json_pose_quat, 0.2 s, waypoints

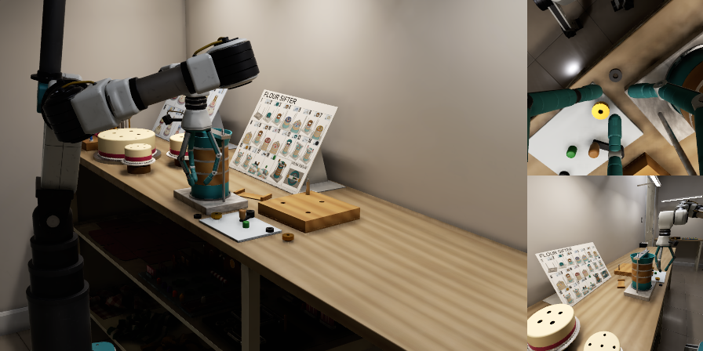R 396 34 110, 0 0 -100, 80 59 0, 32, tips 0 -23 199, 20 11 199, -19 11 199. Base. Camera 4 -1943 674, 27 93 -26, 96 -28 0
{"arm": {"position": [0.396, 0.034, 0.110], "rotation": [0.001, 0.451, 0.893, -0.001], "gripper": 0.032, "thumb": [0.000, -0.023, 0.199], "index": [0.020, 0.011, 0.199], "middle": [-0.019, 0.011, 0.199]}, "base": [0.000, 0.000, 0.000]}

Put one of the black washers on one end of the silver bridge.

{"arm": {"position": [0.396, 0.033, 0.056], "rotation": [0.002, 0.451, 0.893, 0.000], "gripper": 0.033, "index": [0.019, 0.011, 0.200], "middle": [-0.020, 0.011, 0.199]}}
